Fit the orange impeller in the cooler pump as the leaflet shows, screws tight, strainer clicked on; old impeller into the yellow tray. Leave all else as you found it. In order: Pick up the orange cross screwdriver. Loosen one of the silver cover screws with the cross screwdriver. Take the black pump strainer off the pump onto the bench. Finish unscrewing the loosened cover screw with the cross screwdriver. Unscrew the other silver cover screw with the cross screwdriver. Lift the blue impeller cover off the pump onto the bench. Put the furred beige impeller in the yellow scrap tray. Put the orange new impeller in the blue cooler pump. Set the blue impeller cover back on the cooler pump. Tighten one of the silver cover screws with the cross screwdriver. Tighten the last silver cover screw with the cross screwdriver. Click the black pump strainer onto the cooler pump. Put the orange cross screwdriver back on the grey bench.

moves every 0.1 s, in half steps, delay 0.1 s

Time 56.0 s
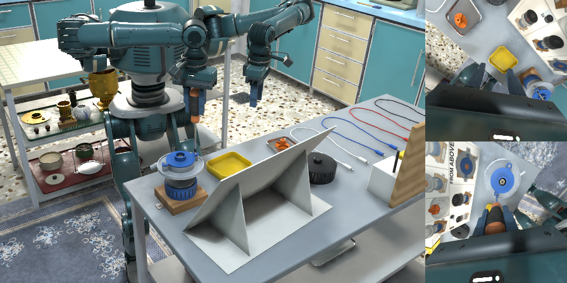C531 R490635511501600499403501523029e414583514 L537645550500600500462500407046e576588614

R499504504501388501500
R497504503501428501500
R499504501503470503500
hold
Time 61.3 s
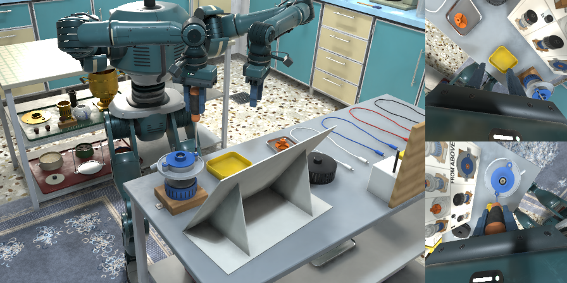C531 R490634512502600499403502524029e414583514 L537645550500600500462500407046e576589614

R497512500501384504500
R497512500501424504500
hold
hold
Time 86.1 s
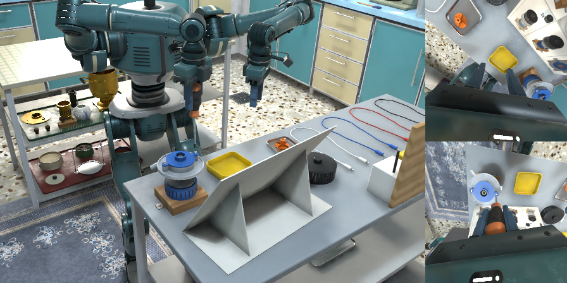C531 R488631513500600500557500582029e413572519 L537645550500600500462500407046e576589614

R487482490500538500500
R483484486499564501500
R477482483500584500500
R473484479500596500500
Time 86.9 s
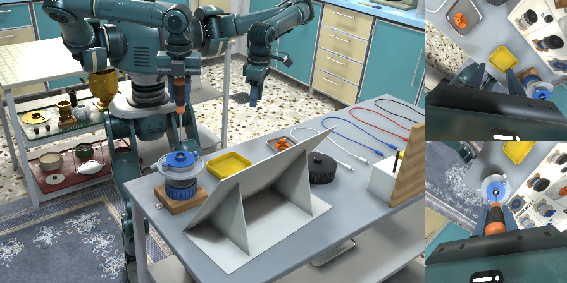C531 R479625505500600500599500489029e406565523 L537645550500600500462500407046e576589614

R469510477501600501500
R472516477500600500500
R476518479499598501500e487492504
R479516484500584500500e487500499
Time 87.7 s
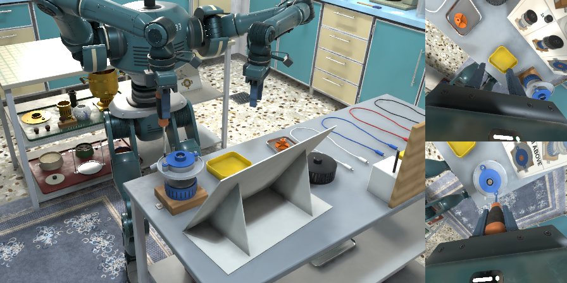C531 R470632498500600500533500405029e401561525 L537645550500600500462500407046e576588614

R499506499500500500500
hold
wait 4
R501504501
R503510503
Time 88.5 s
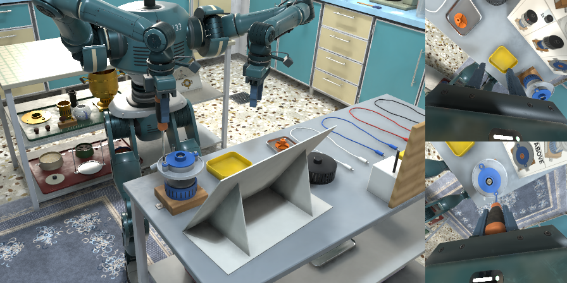C531 R469634498500600500533500405029e400562524 L537645550500600500462500407046e576588614

R503514503
R501512501
R500508500
hold
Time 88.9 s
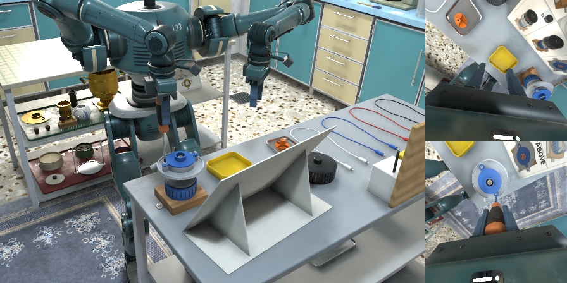C531 R470636498500600500533500406029e401563524 L537645550500600500462500407046e576588614

hold
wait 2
R500504500500452500500
R499504501500404500500
R497506503500382500500
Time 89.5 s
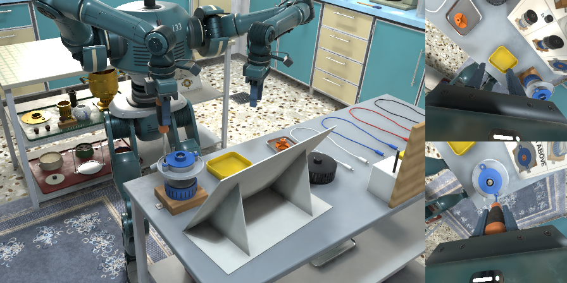C531 R470636498500600500544500410029e400564523 L537645550500600500462500407046e576588614

R497506503500380500500
R496506501500380500500e487528482
R497508500500380500500
R497508500501380499500
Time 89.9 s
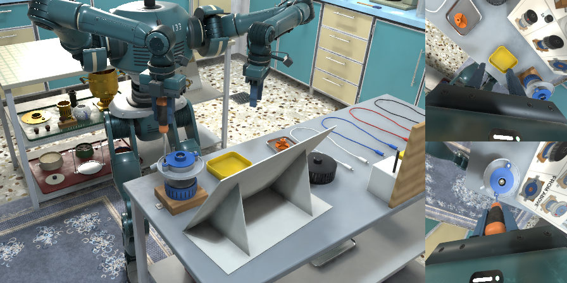C531 R469636499500600500597500474029e397569519 L537645550500600500462500407046e576588614

R497508500501378499500e489526486
R496508499501378499500e490524487
R497508500501380499500e492526486
R497508500501380499500e492526486
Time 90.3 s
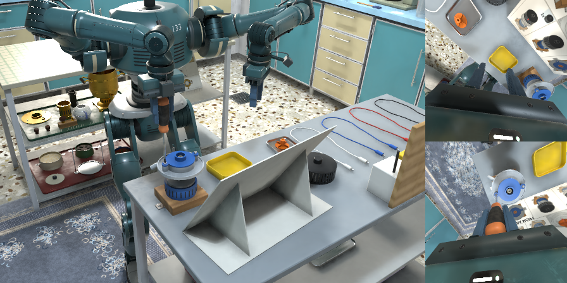C531 R469636499500600499582500558029e395574516 L537645550500600500462500407046e576589614

R497508497501380499500
R497508497503378500500
R499508499501378501500
R499508499501380501500e499522490
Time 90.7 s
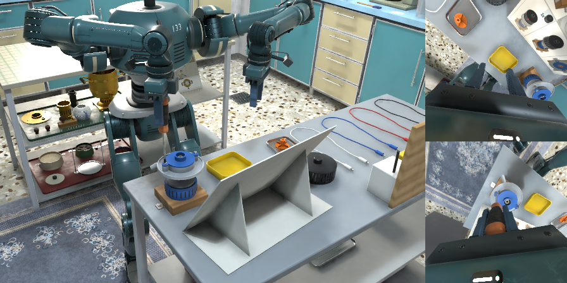C531 R468636498500600499498501600029e394581513 L537645550500600500462500407046e576589614

R500508497503380500500e500520492
R500508497503380500500e501522490
R501508499501380501500e503522492
R501508499501378501500e504518493
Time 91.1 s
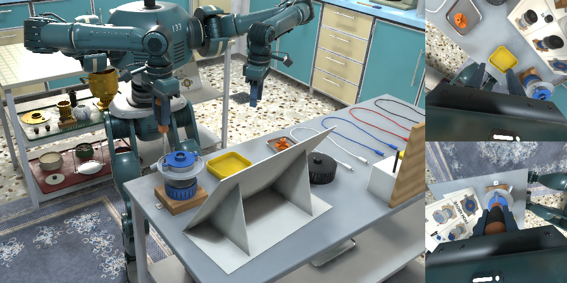C531 R468636498501600499430501571029e394583512 L537645550500600500462500407046e576588614

R501508499501378501500
R501508499501380501500
R500508500501388501500
R500508500500428503500
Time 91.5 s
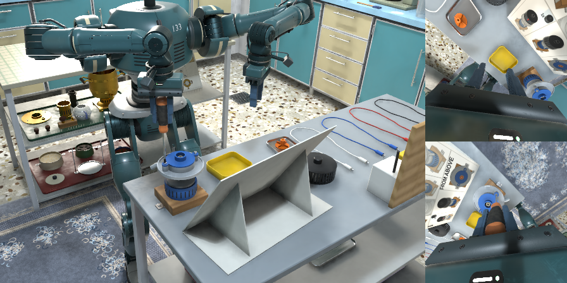C531 R469636497501600499402501482029e394588510 L537645550500600500462500407046e576588614

R500508500500472503500
hold
hold
R497508500
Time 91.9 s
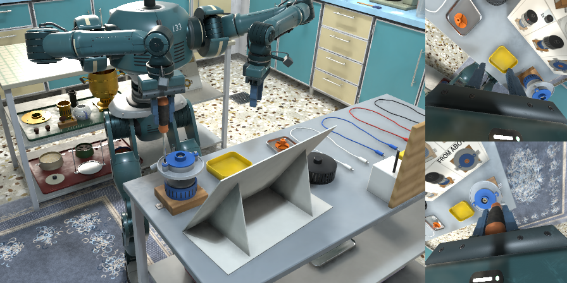C531 R469636497501600499408501461029e395589510 L537645550500600500462500407046e576588614

hold
hold
R497500500
R497492500503508503500
R497490500501548501500
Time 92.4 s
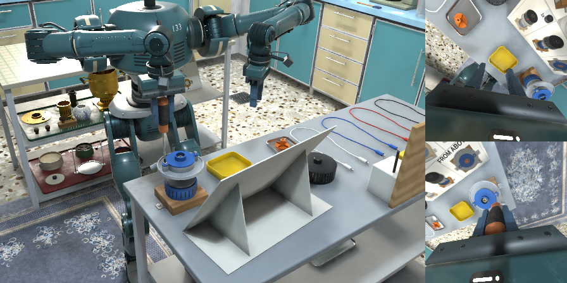C531 R469635497501600499408501462029e395589510 L537645550500600500462500407046e576589614

R496494501500592503500e501480507
R497498503499614501500
R497498500500618500500
R499500501501618499500
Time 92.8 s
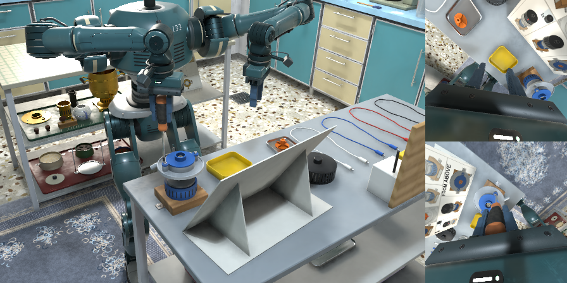C531 R469634498500600500403500525029e395586511 L537645550500600500462500407046e576589614

R497500503500620500500e497478508
R499500504500620500500
R500498503500620500500
R500500503500620500500
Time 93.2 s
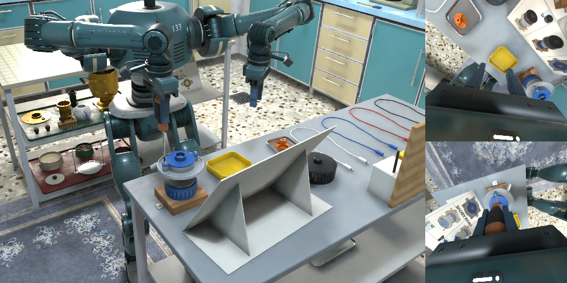C531 R468634498500600500457500590029e394582513 L537645550500600500462500407046e576588614

R500498503500620500500e501474513
R501498504500618500500
R503498503500618500500
R503500503499620501500
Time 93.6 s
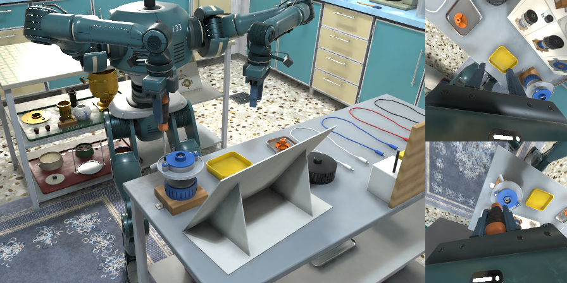C531 R468634499500600500541500591029e394577515 L537645550500600500462500407046e576589614

R504500501499620501500
R504500501500620500500e508472514
R503500500500620500500
R503498500500620500500
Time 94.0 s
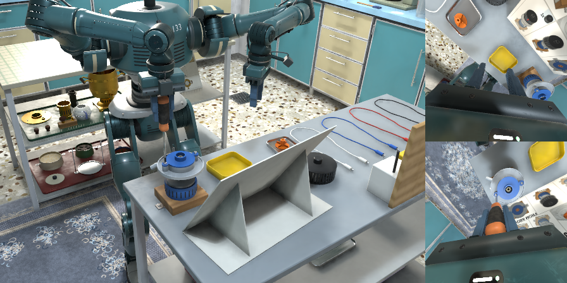C531 R469634499500600500596500527029e396573517 L537645550500600500462500407046e576589614

R504498499500620500500
R503498497500620500500e514472520
R503500497500618500500
R501500499500618500500
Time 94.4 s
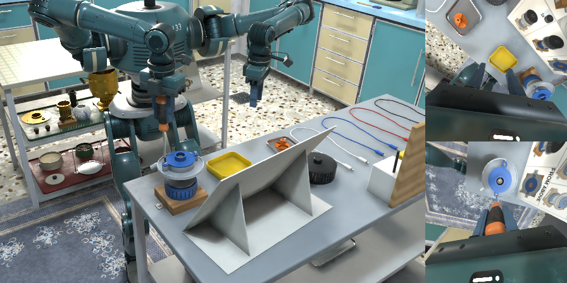C531 R470634499500600500583500444029e398567521 L537645550500600500462500407046e576588614

R501500499500612500500
R500498497500572500500
hold
R500500500500504500500
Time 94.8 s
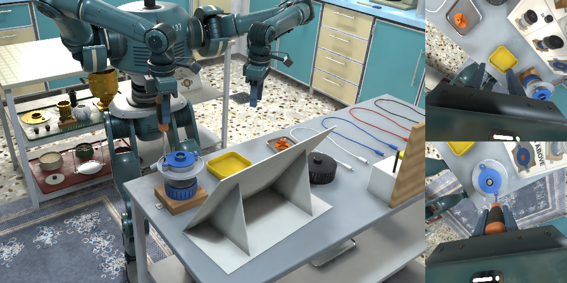C531 R470634498500600500533500406029e401563524 L537645550500600500462500407046e576588614

hold
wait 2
R500500503
R500506503
R500512500500492500500
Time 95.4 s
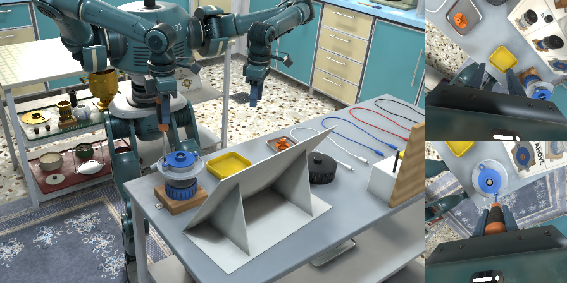C531 R470635498500600500533500406029e401562524 L537645550500600500462500407046e576588614

R500512500500452500500
R499506501500408500500e490520484
R497506503500386500500
R497506503501380499500
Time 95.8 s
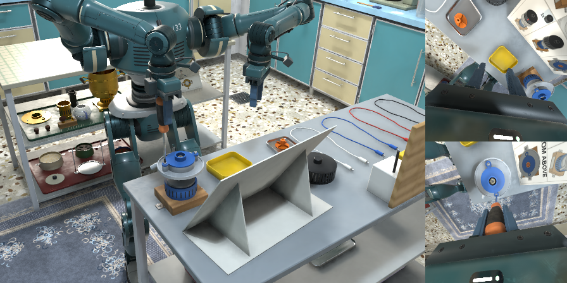C531 R470636499500600499570500428029e399566522 L537645550500600500462500407046e576589614

R497506503501380499500
R496506501501380499500
R496506501501378499500e489526483
R497506500501378501500
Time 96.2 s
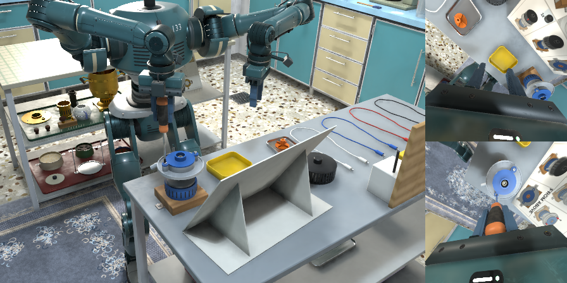C531 R469636499500600499600500495029e396571518 L537645550500600500462500407046e576589614

R497506500501378501500
R497506500503380500500
R497506500503380500500e490524487
R497506500503378500500
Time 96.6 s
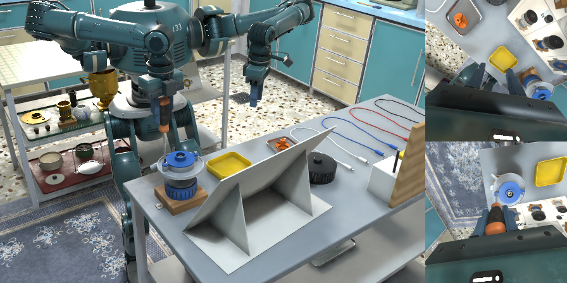C531 R469636499500600499568501573029e395576515 L537645550500600500462500407046e576589614

R497506500503378500500
R499506499503378500500
R499506499503378500500e499522490
R499506499504380501500
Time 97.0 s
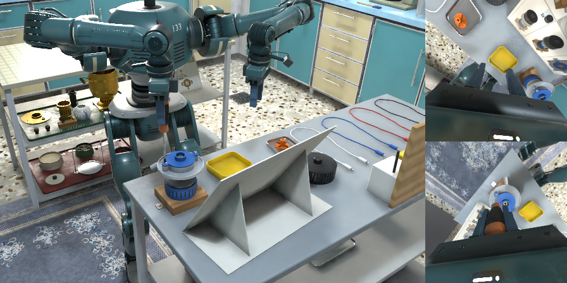C531 R468635498500600498487502599029e394580513 L537645550500600500462500407046e576588614

R500506500504380501500
R500506500504378501500
R500506500504378501500e504518493
R500506500503378503500
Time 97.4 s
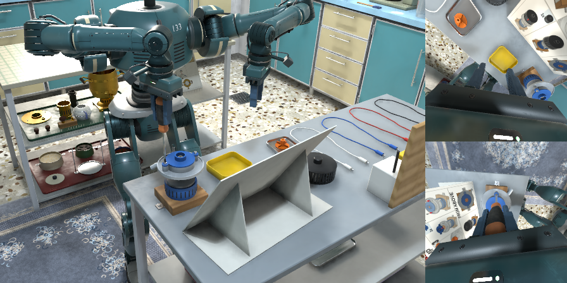C531 R469635498501600499416501554029e394585511 L537645550500600500462500407046e576588614

R501506501503378503500
R501506501503388503500
R500506500503428503500
R499506501501470501500
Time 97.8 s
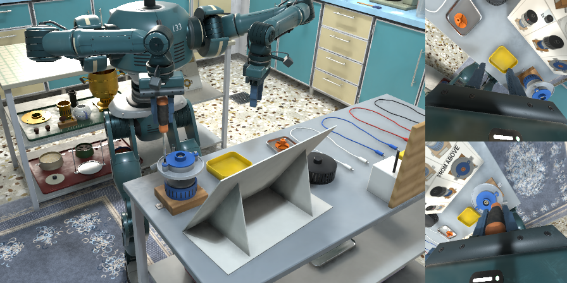C531 R469635497501600499404501473029e395588510 L537645550500600500462500407046e576588614

hold
hold
hold
R497498500
R497492500503508503500
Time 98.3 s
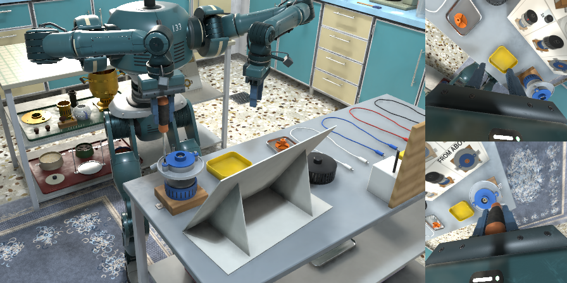C531 R469635498501600499408501461029e395589510 L537645550500600500462500407046e576588614

R496490501503548503500e503482506
R496494501500592503500e500476508
R499498501499614501500
R497500503500618500500
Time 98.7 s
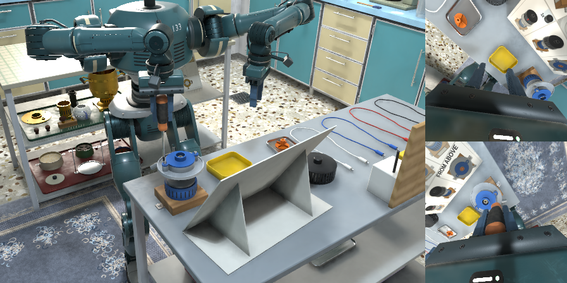C531 R469634498500600500400500493029e395586511 L537645550500600500462500407046e576588614

R497500503499620499500
R497500503499620499500e494480508
R500498503500620500500
R500498503500620500500
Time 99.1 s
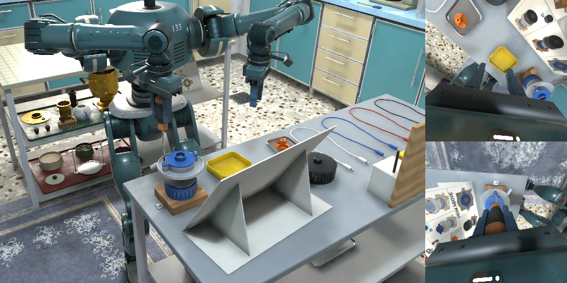C531 R468634498500600500430500572029e394583512 L537645550500600500462500407046e576589614

R500500503500620500500
R500500503500618500500e500476511
R501498504500618500500
R503498503500620500500
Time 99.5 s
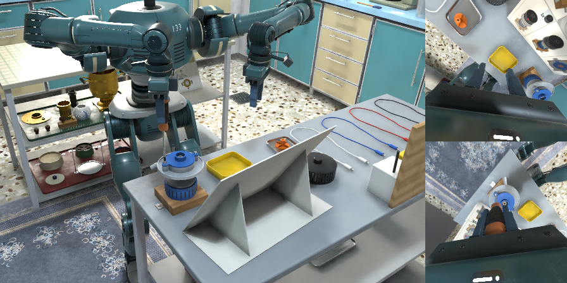C531 R468634499500600500520500598029e394577515 L537645550500600500462500407046e576588614

R503500503500620500500
R504500501500620500500e508472514
R504500501500620500500
R503498500500620500500
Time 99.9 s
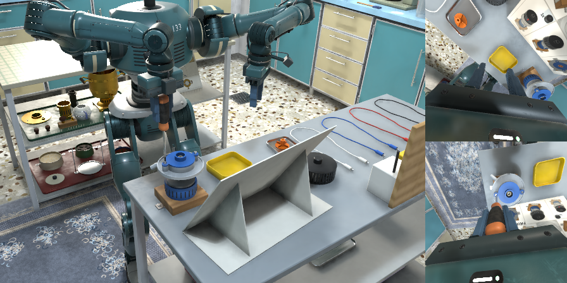C531 R469634499500600500582500557029e395574517 L537645550500600500462500407046e576588614

R503498500500620500500
R504498499500620500500e514472520
R504500499501618501500
R503500497501618501500
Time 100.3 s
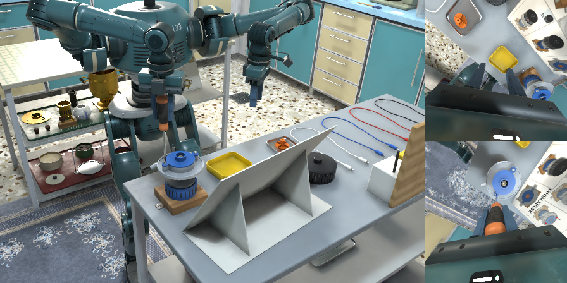C531 R469634499500600500596500474029e397568520 L537645550500600500462500407046e576588614

R500500497500620500500
R500500497500612500500
R500506500500572500500
R500514500500520500500
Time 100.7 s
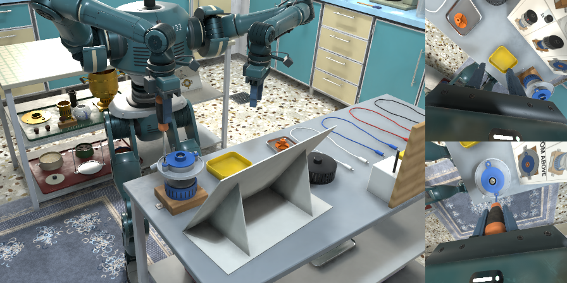C531 R470634499500600500544500410029e400563524 L537645550500600500462500407046e576589614

R500512500500456500500e499508493
R499506501500408500500
R497506503500384500500
R497506503500378500500
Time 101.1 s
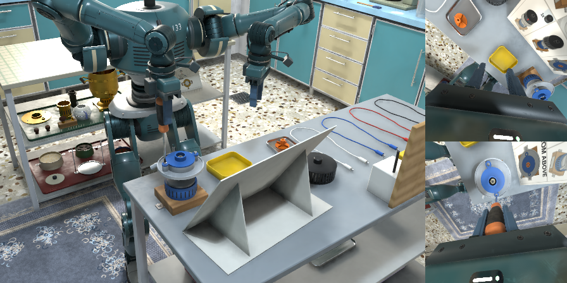C531 R470636499500600500561500421029e400564523 L537645550500600500462500407046e576588614

R497506503500378500500
R496506501500378500500
R497506500503378500500e489528483
R497506500503378500500
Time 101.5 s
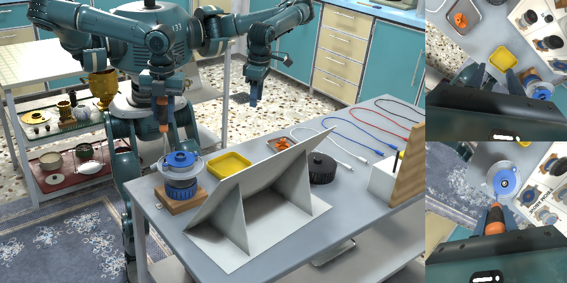C531 R469635499500600499600500496029e397570519 L537645550500600500462500407046e576589614

R497506500501378499500
R497506500501378499500
R496506499503378500500e492526486
R497506497503378500500
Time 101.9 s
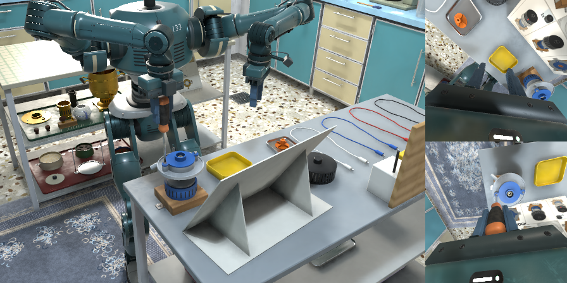C531 R468635499500600499568501573029e395575516 L537645550500600500462500407046e576589614

R499506499503378500500
R499506499503378500500e497524489
R499506499503378500500
R499506499503378500500
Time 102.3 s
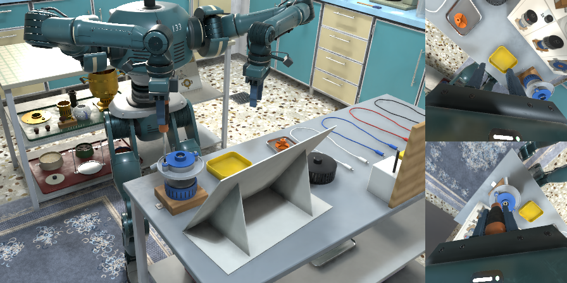C531 R468635498500600499488501599029e394580513 L537645550500600500462500407046e576588614

R499506499504378501500
R501506499504378501500e503520492
R500506500503378503500
R501506501501378501500
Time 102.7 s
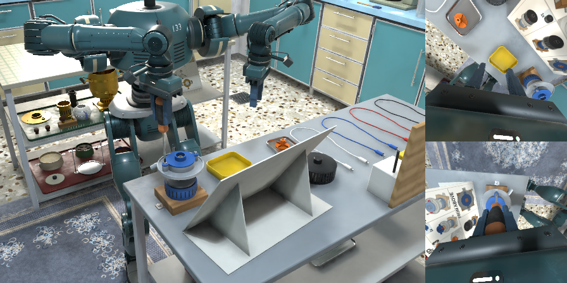C531 R469635498501600499416501555029e394584512 L537645550500600500462500407046e576588614

R500506500503378503500
R500506500503386503500e506516494
R500506500503426503500
R499506501503470503500
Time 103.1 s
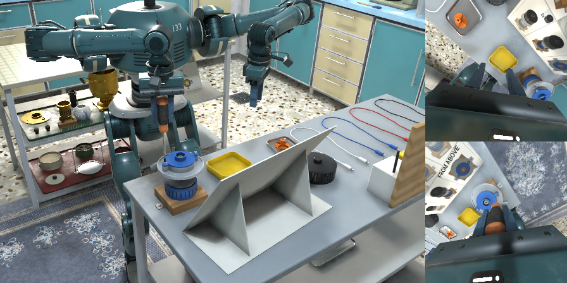C531 R469635497501600499404501473029e394588510 L537645550500600500462500407046e576588614

hold
hold
hold
R497498500
R496492501501506501500
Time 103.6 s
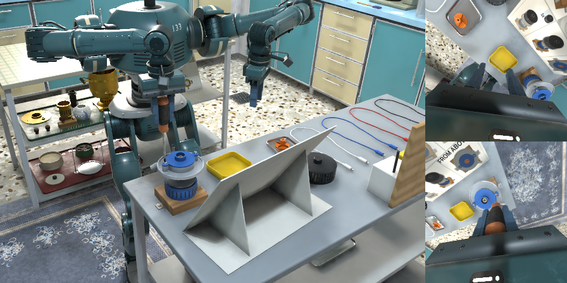C531 R469635497501600499408500461029e395588510 L537645550500600500462500407046e576588614

R496490501501546501500
R496492501501592501500
R497498500501614501500e499480507
R496500501500618500500
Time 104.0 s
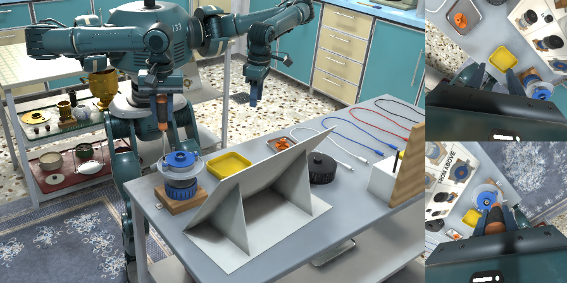C531 R469634498500600500401500515029e395585511 L537645550500600500462500407046e576588614

R497498503500620500500
R497500503500620500500
R500500503500620500500e499478510
R500500503499620501500
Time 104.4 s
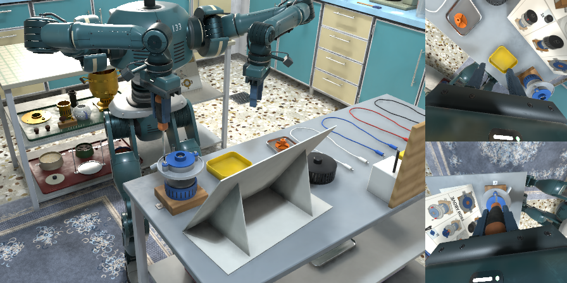C531 R468634498500600500447500585029e394581513 L537645550500600500462500407046e576588614

R501498504500620500500
R501498504500618500500
R500500503500618500500e501474513
R503500503500620500500
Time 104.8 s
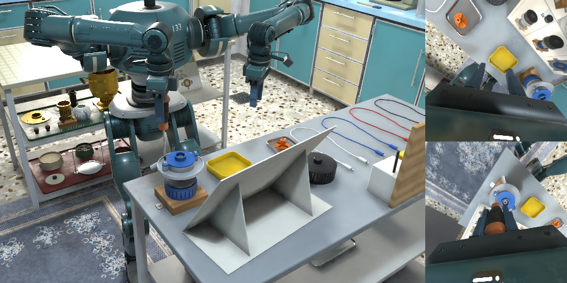C531 R468634499500600500520500598029e394578514 L537645550500600500462500407046e576588614

R503498503500620500500
R503498503500620500500
R503500500500620500500
R503500500500620500500e511472517
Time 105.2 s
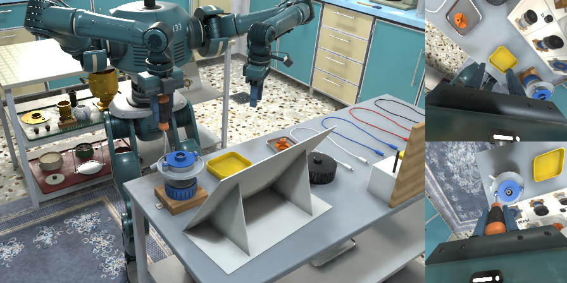C531 R469634499501600500588499547029e395573517 L537645550500600500462500407046e576588614

R504500499501620501500
R504498499501620501500
R504498499499618501500
R503498497499618501500e514468523
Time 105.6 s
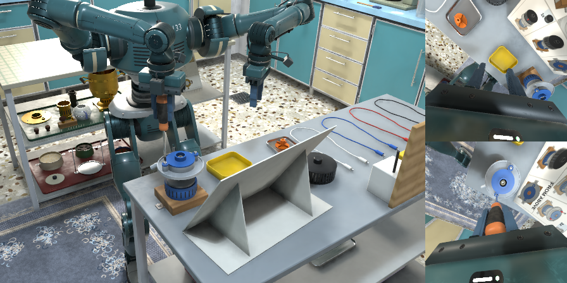C531 R470634499500600500593500463029e398568520 L537645550500600500462500407046e576589614

R501500499500620500500e513476518
R500500497500612500500e506490509
R500508497500572500500
R500514500500520500500
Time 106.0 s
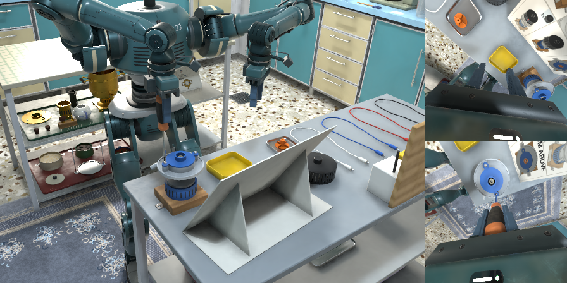C531 R470634498500600500537500407029e400564523 L537645550500600500462500407046e576589614

R500512503500456500500
R499506501500408500500
R497506503503384500500
R497506503501378499500
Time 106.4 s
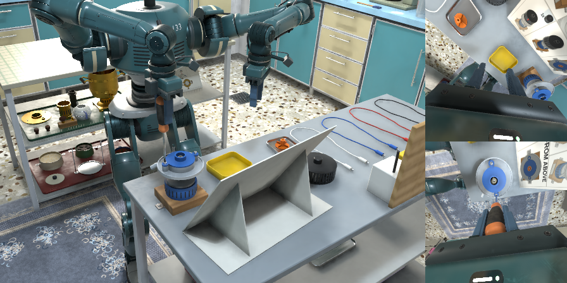C531 R470635499500600500577500436029e398568520 L537645550500600500462500407046e576588614

R497506503501378499500
R496506501501378499500e489526483
R496506501503378500500
R496506501501378499500
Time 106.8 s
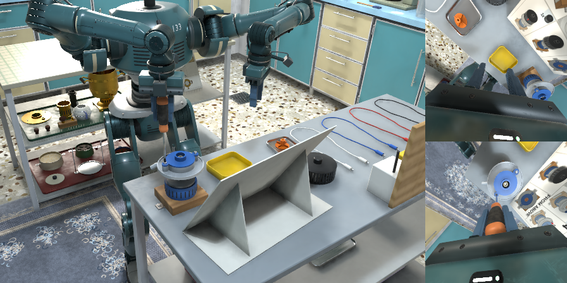C531 R469635499500600499600500507029e396572518 L537645550500600500462500407046e576588614

R497506500501378499500
R497506500503378500500
R497506500503378500500e494524489
R496506499503378500500
